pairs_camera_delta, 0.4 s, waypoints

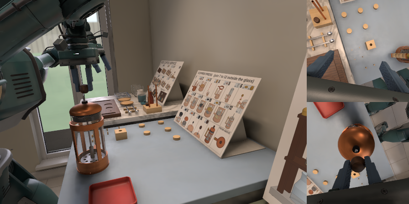R -224 -47 635, 7 97 24, -100 7 -2, 29. L -234 -157 925, 46 88 12, -22 25 -94, 98. Base. Camera 367, -6 -97 -24

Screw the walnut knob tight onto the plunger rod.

R: position x=+0 y=+5 z=-11 rotation rx=+0.1 ry=+0.1 rz=+0.0 grip=-19 | L: position x=+0 y=+0 z=+0 | base forward=+0 left=+0 turn_left=+0.0
